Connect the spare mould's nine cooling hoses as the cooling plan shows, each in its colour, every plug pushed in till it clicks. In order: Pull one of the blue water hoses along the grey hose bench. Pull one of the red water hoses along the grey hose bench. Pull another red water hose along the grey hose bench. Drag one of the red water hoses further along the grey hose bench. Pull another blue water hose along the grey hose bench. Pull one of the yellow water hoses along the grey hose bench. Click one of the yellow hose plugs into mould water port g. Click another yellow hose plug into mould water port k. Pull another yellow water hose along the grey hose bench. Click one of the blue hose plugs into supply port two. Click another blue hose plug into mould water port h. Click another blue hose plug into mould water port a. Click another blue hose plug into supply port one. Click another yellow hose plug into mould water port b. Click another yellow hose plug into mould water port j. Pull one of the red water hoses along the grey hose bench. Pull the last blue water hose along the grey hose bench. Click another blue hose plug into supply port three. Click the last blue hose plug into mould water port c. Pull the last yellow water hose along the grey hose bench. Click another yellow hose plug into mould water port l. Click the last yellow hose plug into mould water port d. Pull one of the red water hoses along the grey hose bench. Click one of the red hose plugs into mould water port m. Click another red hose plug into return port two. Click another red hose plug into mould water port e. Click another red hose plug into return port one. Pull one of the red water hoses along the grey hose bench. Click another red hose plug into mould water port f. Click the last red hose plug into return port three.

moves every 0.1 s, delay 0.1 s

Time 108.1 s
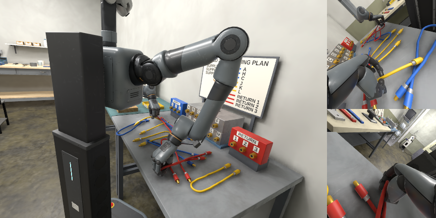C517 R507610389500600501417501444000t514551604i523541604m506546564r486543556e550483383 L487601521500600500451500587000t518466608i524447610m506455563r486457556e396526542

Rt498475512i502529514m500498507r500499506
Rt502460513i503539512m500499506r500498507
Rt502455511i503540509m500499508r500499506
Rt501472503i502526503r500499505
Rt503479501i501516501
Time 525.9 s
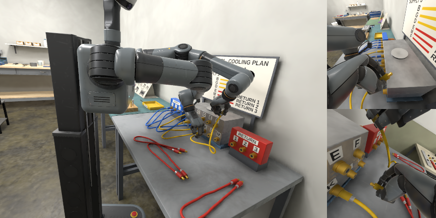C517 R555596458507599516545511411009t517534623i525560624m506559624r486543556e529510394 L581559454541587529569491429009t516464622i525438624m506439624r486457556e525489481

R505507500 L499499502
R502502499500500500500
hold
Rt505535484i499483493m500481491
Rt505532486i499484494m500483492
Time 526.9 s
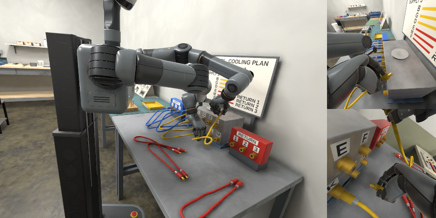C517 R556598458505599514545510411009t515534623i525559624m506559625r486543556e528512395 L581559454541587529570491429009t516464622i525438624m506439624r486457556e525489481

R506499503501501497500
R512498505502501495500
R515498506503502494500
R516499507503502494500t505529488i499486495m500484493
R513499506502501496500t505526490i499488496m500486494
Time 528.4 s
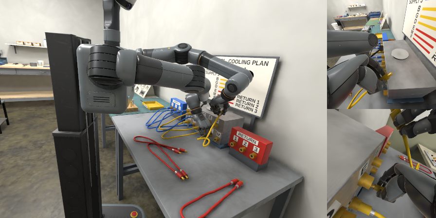C517 R566597463514597518543510411009t514533624i525558624m506559625r486543556e527513400 L581559454541587529569491429009t516464622i525438624m506439624r486457556e525489481

R498500499
R493500497
R486500493
R481499490
R480499491
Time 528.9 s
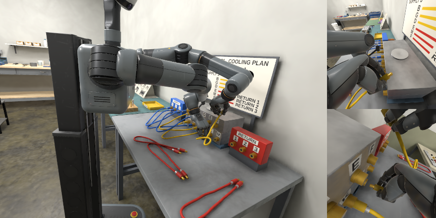C517 R561597460515597519544510411009t514533624i525559624m506559625r486543556e528511396 L581559455541587529570491429009t516464622i525438624m506439624r486457556e525489481

R484500493
R491500495 L500500499
R497500498 L500500500
hold
hold
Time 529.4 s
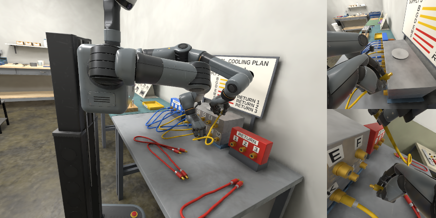C517 R557597458515597518544510411009t514533624i525559624m506559625r486543556e529510394 L581559454541587529570491429009t516464622i525438624m506439624r486457556e525489481

R499500501
hold
R500500501
R506500503500501500500
R513500505500502500500
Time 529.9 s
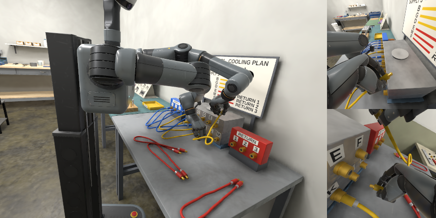C517 R558597458515597518543510410009t514533624i525559624m506559625r486543556e529510395 L581559454541587529570491429009t516464622i525438624m506439624r486457556e525489481

R516500507
R517500507500501500500
R513500506t506530488i499486495m500483492
R508500503501501499500
R505500502t506529488i499487495m500484492
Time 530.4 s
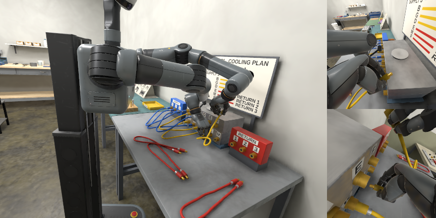C517 R565597462515597518541510409009t514533624i525559625m506559625r486543556e527512399 L581559454541587529570491429009t516464622i525438624m506439624r486457556e525489481

R505500502t505528489m500485493
R504500502500500500500
R504500502
hold
Rt506529489m500484493
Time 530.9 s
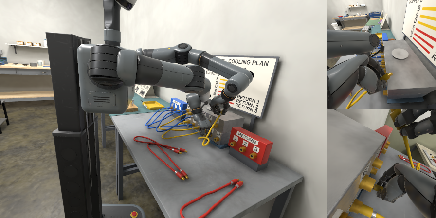C517 R567598463514597518541510409009t514533624i525559625m506559625r486543556e526513401 L581559454541587529570491429009t516464622i525438624m506439624r486457556e525489481

Rt506532486i499485494m500482491
Rt507535484i499483493m500481490
Rt507537483i499482493m500480490
R500500502500502499500
R500501503500504499500
R500501503500505500500
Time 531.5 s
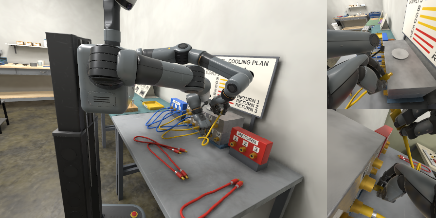C517 R567598463516597517539510408009t514533624i525559625m506559625r486543556e526514402 L581559454541587529570491429009t516464622i525438624m506439624r486457556e525489481

R501501503501506500500
R503502504501504500500
R505501504502502501500
R505501504
R506500505502500500500
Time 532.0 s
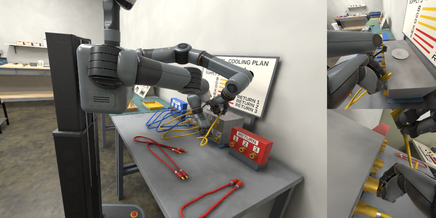C517 R568598464515597517532512406009t514534624i525559625m506559626r486543556e525515404 L581559454541587529570491429009t516464622i525438624m506439624r486457556e525489481

R507500506503499500500
R507501506503499501500
R507501506503500501500
R505501506503500501500
R505501505
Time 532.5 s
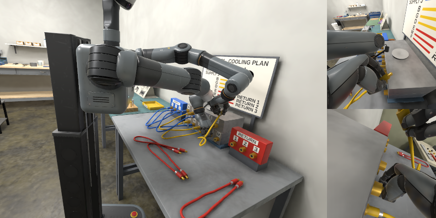C517 R569598465513597521531516406009t514534624i525559625m506560626r486543556e525516403 L581559454541586529569491429009t516464622i525438624m506439624r486457556e525489481

R505501504502499500500
hold
hold
hold
L505497500
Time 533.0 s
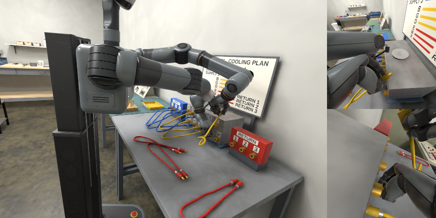C517 R569598465512597522532517407009t514534624i525559625m506560626r486543556e525516403 L581559454541586529569491429009t516464622i525438624m506439624r486457556e525489481

L508493499
L512488496
R505502505 L515485494
R505502505500499498500 L514486495
R504502505499499497500 L510491498
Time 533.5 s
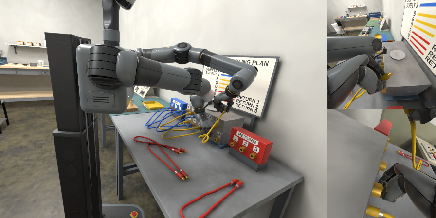C517 R569598465513597522532517407009t514534624i525559625m506560626r486543556e525516403 L586553451541587529570491429009t516464622i525438624m506439624r486457556e524489475

R506503506499499497500 L506496501
R507504507
R509504508502499499500
R510504508503499500500
R510504508503499500500
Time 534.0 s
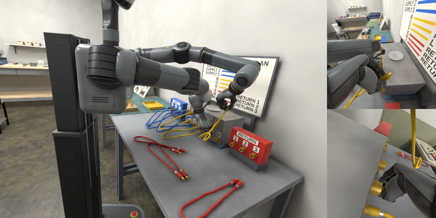C517 R569598465515597521532515407009t513535624i525560625m506560626r486543556e524516404 L587551450541586529569491429009t516464622i525438624m506439624r486457556e524489474

R511504509503499500500
R511504508504499500500
R511504507504499500500
R512505506503499500500
R513505505504499500500
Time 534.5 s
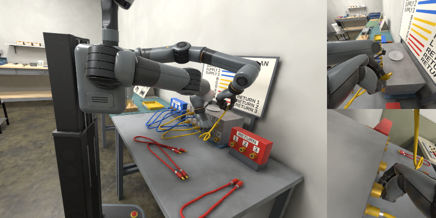C517 R569598465512596524531519407009t513535623i525559625m506560626r486543556e525516402 L586551450541586529569491429009t516464622i525438624m506439624r486457556e524489474

R514505505504499500500
R514504505504499500500
R514504507
R513504508503499499500
R510504507503499499500
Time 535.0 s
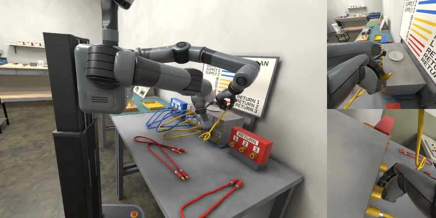C517 R569598465510596527531523408009t512535623i525559625m506561626r486543556e526516400 L586550451541586529569491429009t516464622i525438624m506439624r486457556e524489475

R507504505 L505503503
R504504503
R502503502
R502503502
R502503502
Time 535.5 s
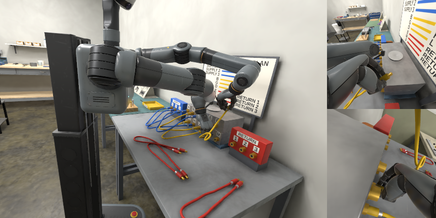C517 R569598465511595529532524408009t513534624i525559625m506560626r486543556e527515398 L587551451541587529570491429009t516464622i525438624m506439624r486457556e524489474

L501500500
R503503502
Rt506528489i499486495m500484493
R504503503t502510497i500495498m500494498
R506503504t500499500i500501500m500501500
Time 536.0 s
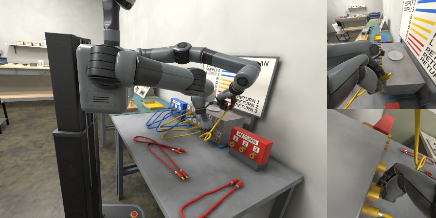C517 R569598465511595529532525409010t513534624i525559625m506560626r486543556e527515398 L587551451541586529570491429009t516464622i525438624m506439624r486457556e524489474

Rt500499500m500501500
Rt501499500i500502500m500501499
R501497502499499500500t501499500i500502500m500501500 L502501502
R496490500497497500500t502495500i501505500m500505500r500499502 L500499501
R490484496496494501500t502491499i501511499m500509498r500498505
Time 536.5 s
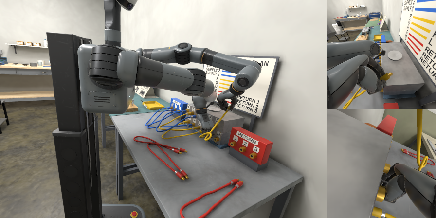C517 R570597466510596528534523409018t513530624i525564625m506566627r486543556e527514399 L588552452541587529570491429009t516464622i525438624m506439624r486457556e524489474

R484482493494493501500t503487500i502516499m500513497r500497506 L498498499
R478485491493492501500t502491500i501510500m500510498r500498507
R476490490492492501500i500503500m500504500r500499505 L500500500
R480493492494493501500r500500504
R487495495496496501500
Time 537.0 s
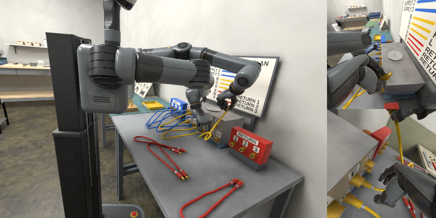C517 R559590460506598518547513413041t516519624i526576625m506576624r487540565e529507394 L588551451541587529570491429009t516464622i525438624m506439624r486457556e524489474

R493498497498498501500m500499500
Rt501500500m500499500
hold
hold
R493496498499501500500
